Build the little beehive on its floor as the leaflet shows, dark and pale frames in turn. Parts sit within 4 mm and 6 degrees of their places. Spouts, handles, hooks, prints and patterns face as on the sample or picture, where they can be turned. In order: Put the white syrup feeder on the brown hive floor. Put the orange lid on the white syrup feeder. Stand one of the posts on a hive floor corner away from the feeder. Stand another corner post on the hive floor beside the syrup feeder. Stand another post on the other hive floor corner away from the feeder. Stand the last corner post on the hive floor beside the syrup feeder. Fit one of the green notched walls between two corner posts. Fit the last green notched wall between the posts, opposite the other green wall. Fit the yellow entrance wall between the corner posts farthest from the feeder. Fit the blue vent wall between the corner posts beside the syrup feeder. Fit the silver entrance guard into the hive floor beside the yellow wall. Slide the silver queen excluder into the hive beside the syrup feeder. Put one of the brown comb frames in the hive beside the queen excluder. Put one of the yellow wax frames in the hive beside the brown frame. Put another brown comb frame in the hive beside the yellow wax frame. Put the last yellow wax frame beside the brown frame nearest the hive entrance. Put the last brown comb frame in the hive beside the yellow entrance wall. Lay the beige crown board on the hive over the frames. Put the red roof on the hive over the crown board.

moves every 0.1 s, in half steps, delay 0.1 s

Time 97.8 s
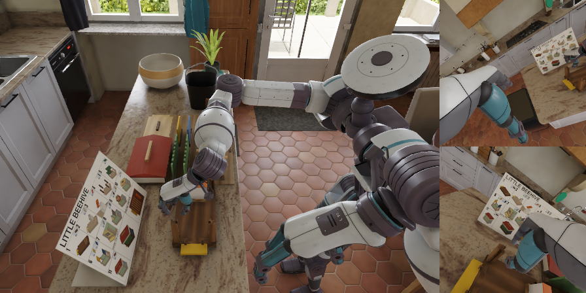C542 R460708406495600499400495500020t521530653i523587655m509555593e509653520 L536620314500600500599500513119t521514652i530370654m506370654e633650294

R512492617500522497500t500503500i500496500e512490592
R515498619500526497500t500500501i500499500e515496590
R515500617501528499500t500504499i500496499e516498586
R514502618501530499500t500499500i500501500e519500583
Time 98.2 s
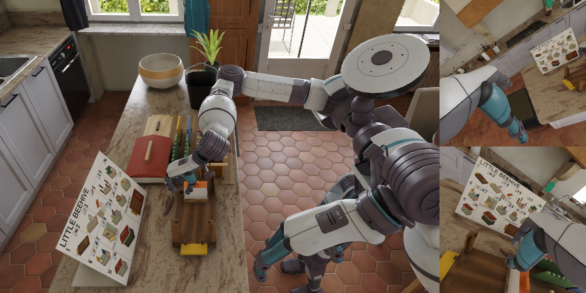C542 R463706430496600499401496515018t521531653i523584655m509555593e511651538 L536619314500600500599500513119t521514652i530370654m506370654e633649294

R514502618503530497500e521500579
R512500619502530496500e525500580
R514502618500530497500e528502580
R512500619501530499500e531502578
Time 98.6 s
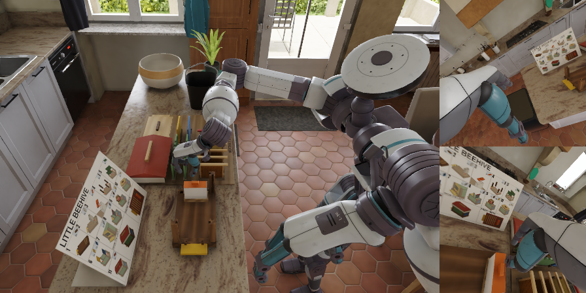C542 R466706454497600500406497535019t521531653i523585655m509555593e515652556 L536620314500600500599500513119t521514652i530370654m506370654e633650294

R514500618501530499500e534502578
R515502619503530497500e538502577
R515502619502530496500e541502577
R512500619501530499500e545496575
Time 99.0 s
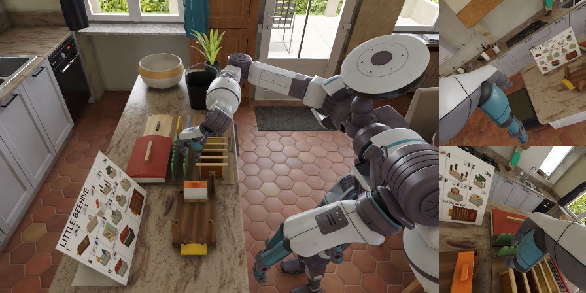C542 R468706479497600501415497553019t521531653i523585655m509555593e522652573 L536620314500600500599500513119t521514652i530370654m506370654e633650294

R514502618501530499500e548478573
R514498618501530499500e552474571
R514498618500530497500e555488572
R514502618500530497500e555504569
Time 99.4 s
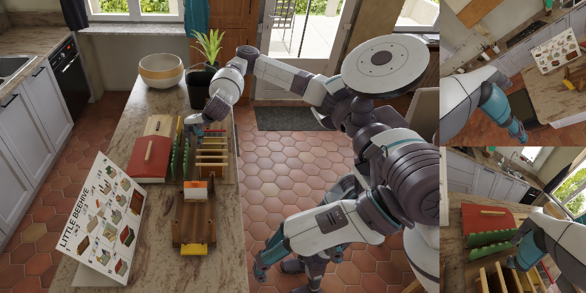C542 R471706503498600501428498570019t521531653i523585655m509555593e532649588 L536620314500600500599500513119t521514652i530370654m506370654e633650294

R514500618501528499500e557506565
R514500618501528499500e558506560
R514498618501530499500e560508559
R514500618500530500500e560510553
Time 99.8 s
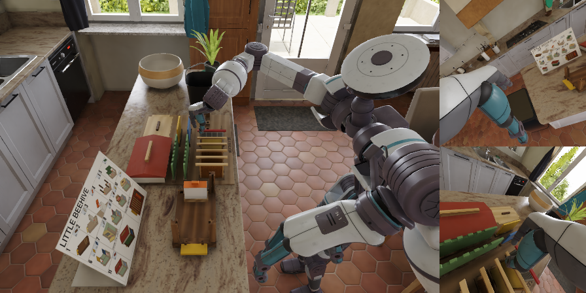C542 R474706527499600500444499583019t521531653i523585655m509555593e544650602 L536620314500600500599500513119t521514652i530370654m506370654e633650294

R514502618500530500500e562510552
R514500618500528500500e562510549
R514500618501528499500e560508545
R514500618501528499500e559510541
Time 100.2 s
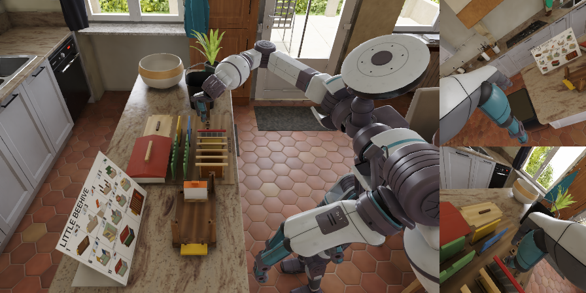C542 R477706554500600500465500594019t521531653i523585655m509555593e561653616 L536620314500600500599500513119t521514652i530370654m506370654e633650294

R512494617500530500500e558508536
R515504617500530500500e559510535
R514500618500528500500
R514500618500526500500
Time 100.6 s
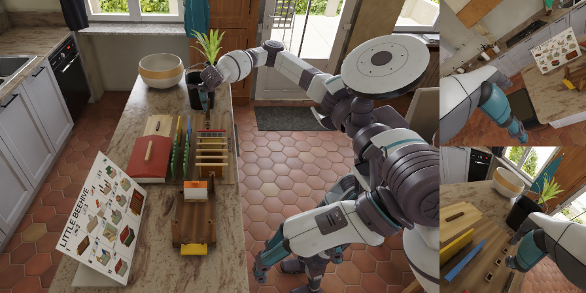C542 R479706575499600499482501598019t521531653i523585655m509555593e570655622 L536620314500600500599500513119t521514652i530370654m506370654e633650294

R515510617501524499500
R512510614501518499500
R512512601500512500500
R511520583501506501500
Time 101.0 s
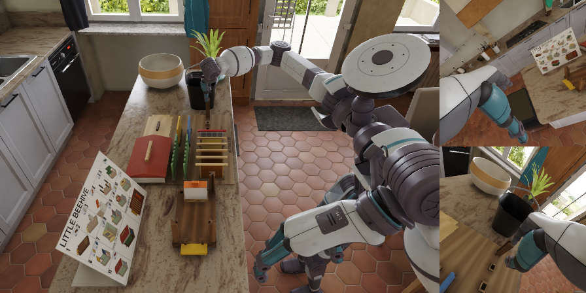C542 R482707599501600499497501600019t521531653i523585655m509555593e581657628 L536620314500600500599500513119t521514652i530370654m506370654e634649294

R506524551
R503524521
R498514504
hold
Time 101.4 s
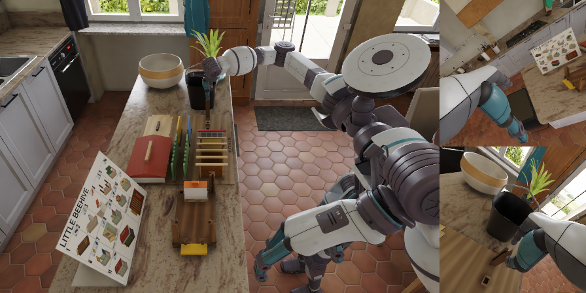C542 R483712608500600499499501600019t521531653i523585655m509555593e587658630 L536620314500600500599500513119t521514652i530370654m506370654e634649294

hold
hold
R504512502
R506526500t500501500i500499500
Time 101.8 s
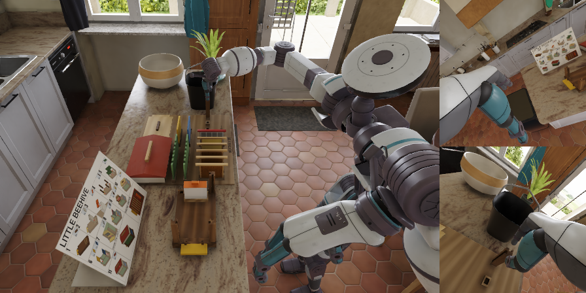C542 R483712608500600500499500600019t521531653i523585655m509555593e587659630 L536620314500600500599500513119t521514652i530370654m506370654e634649294

R506544500t500505500i500495500
R501552499
R500546500t500504500i501495500
R499532499t500504500i501495500
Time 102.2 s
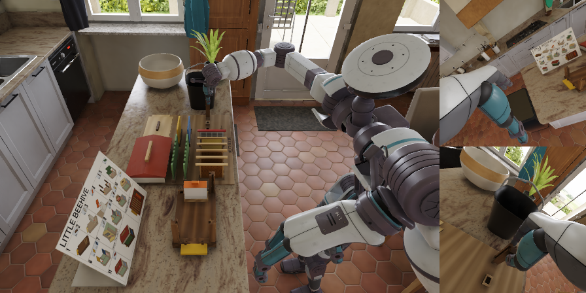C542 R484722608500600500499500600012t522535653i523580655m509555593e588660630 L536620314500600500599500513119t521514652i530370654m506370654e634649294

R500516500i501495500
Rt500504500i500495500
R500502500t500503499i500497499
Rt501510497i501491497m500499497
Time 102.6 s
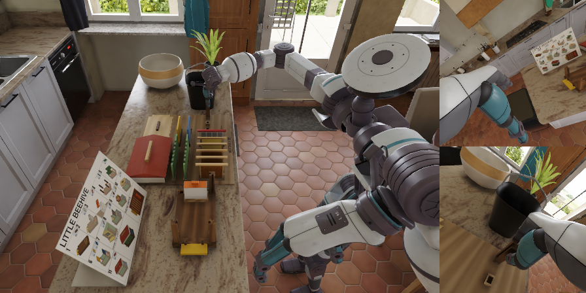C542 R484724608500600500499500600009t521537653i523577655m509555593e587661630 L536620314500600500599500513119t521514652i530370654m506370654e634649294

Rt502516495i503485494m500499496
Rt502516495i503484495
R500498500t502517495i503484495m500500496
R500488500i502484495m500500496
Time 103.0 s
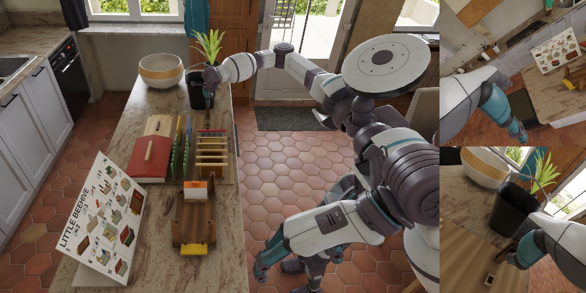C542 R483724608500600500499500600006t522539653i524576654m509554589e587661630 L536620314500600500599500513119t521514652i530370654m506370654e634649294

R500476500t501516496m500500496
R500462500m500500496
R500450497e501488501
R499432490m500500496e497480500
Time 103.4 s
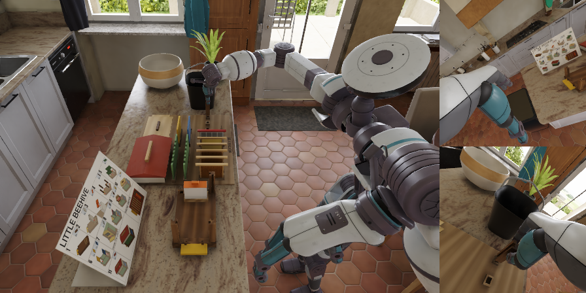C542 R484719609499600500499500600006t521539653i524576654m509554584e588660630 L536620314500600500599500513119t521514652i530370654m506370654e634649294

R495418480500496500500
R493414466500488500500
R491426454501478499500m500501498
R491440446501468499500
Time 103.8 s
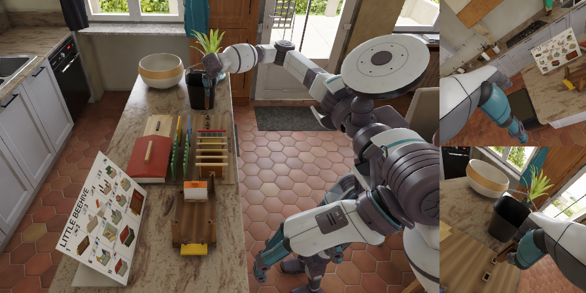C542 R482701602499600500491500600006t521539653i524576654m509554580e586656630 L536620314500600500599500513119t521514652i530370654m506370654e633650294

R490454442500462500500
R488468440500460500500
R488476440500460500500
R488482440500460500500
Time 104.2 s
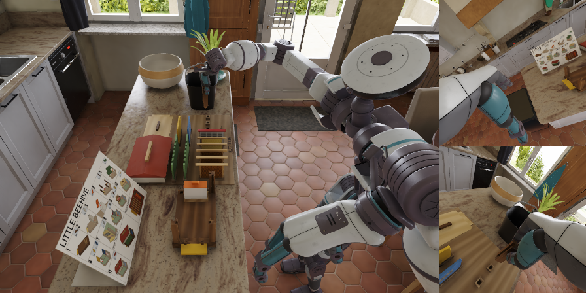C542 R480693590500600501464499593006t521539653i524576654m509555579e584655629 L536620314500600500599500513119t521514652i530370654m506370654e633650294

R487486439499460501500
R488490437499460501500
R488494437500462500500
R490496436500460500500e490492495
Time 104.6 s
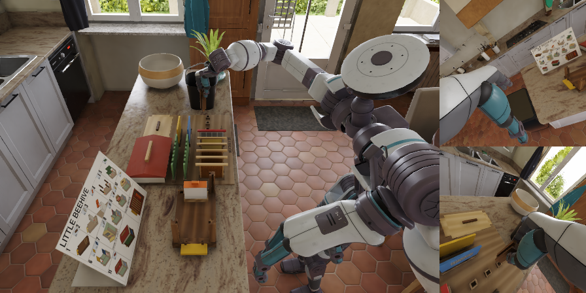C542 R478691579499600501442499582006t521539653i524576654m509555579e583654628 L536620314500600500599500513119t521514652i530370654m506370654e633650294

R487496436499460501500e494488497
R487498436497460500500e490494495
R488498437497460500500e489498494
R490502436500460500500e486500494
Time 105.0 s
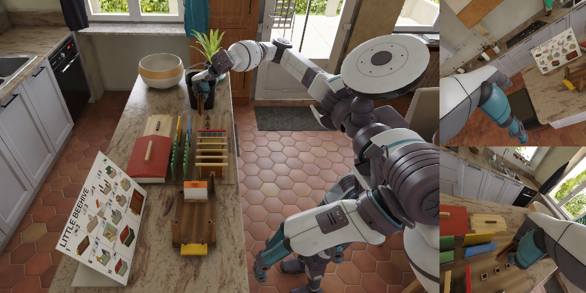C542 R476690565500600501422499562006t521539653i524576654m509555579e581653627 L536620314500600500599500513119t521514652i530370654m506370654e633650294

R488496437499460501500e490494495
R490500436499460501500
R488498437499460501500t503516495
R487500436499460501500
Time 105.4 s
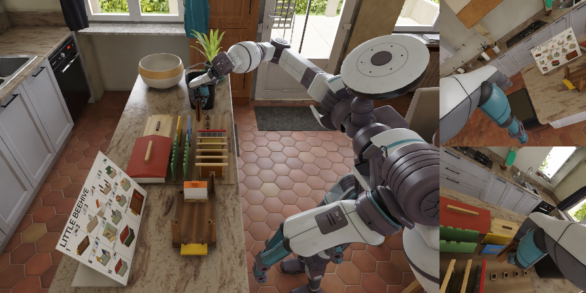C542 R473690552499600501407499538006t521539653i524576654m509555579e578652626 L536620314500600500599500513119t521514652i530370654m506370654e633650294

R488500437497460500500
R488498437497460500500
R488498437497460500500
R487500436499462501500
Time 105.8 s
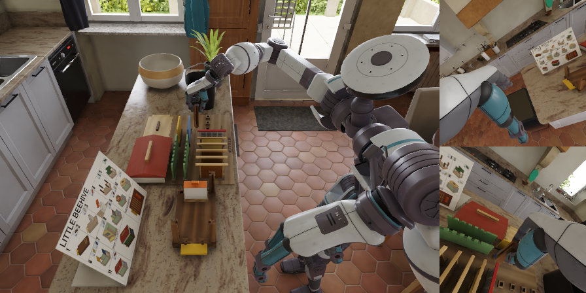C542 R471690539499600500400499510006t522539653i524576654m509555579e574652624 L536620314500600500599500513119t521514652i530370654m506370654e633650294

R487500436499460501500e476490486
R487498436499460501500
R487496439497460500500
R488500437499460499500
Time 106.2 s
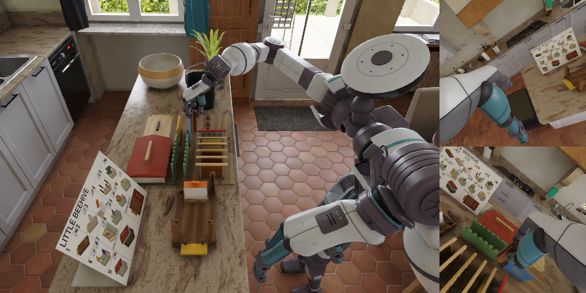C542 R469689526498600500402498482006t522539653i524576654m509555579e568650621 L536620314500600500599500513119t521514652i530370654m506370654e633649294

R487498439500460500500
R487498436499460501500
R487500436497460500500
R488498437497462500500e463492472
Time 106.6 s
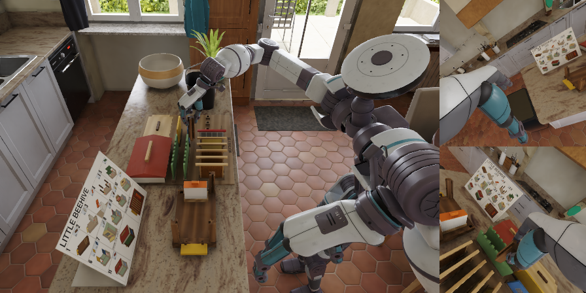C542 R466689513498600500411498455006t522539653i524576654m509555579e561650616 L536620314500600500599500513119t521514652i530370654m506370654e633650294

R488498437499462501500
R488496437499460501500
R488502437499460499500
R487500436499460499500
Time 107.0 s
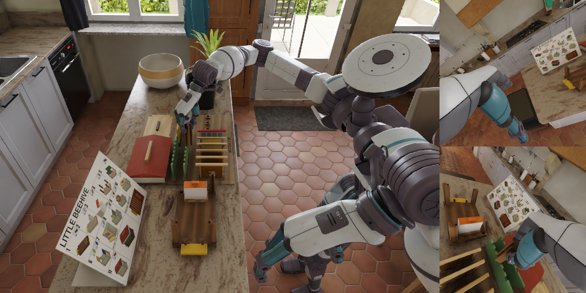C542 R464689500498600499427498431006t522539653i524576654m509555579e553649610 L536620314500600500599500513119t521514652i530370654m506370654e634649294

R486498434499460501500
R487502436499460501500
R488502437499460501500e452506454
R488506437499460499500e451506450
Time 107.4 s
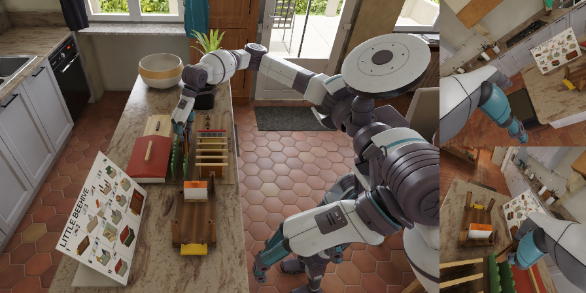C542 R461689487499600498449498414006t522539653i524576654m509555579e543651601 L536620314500600500599500513119t521514652i530370654m506370654e634649294

R488510437500462500500e451508444
R487512436499462501500e453512443
R490520439499460501500
R490538439499462499500
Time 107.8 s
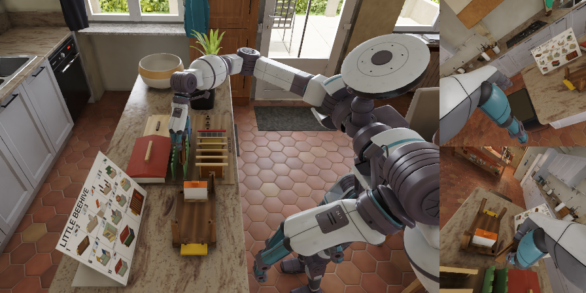C542 R459691474499600497475497403006t522539653i524576654m509555579e533652590 L536620314500600500599500513119t521514652i530370654m506370654e633649294

R487538439500464500500
R487556444500470500500
R492570453500480500500e472532452
R494578467500490500500e484532471
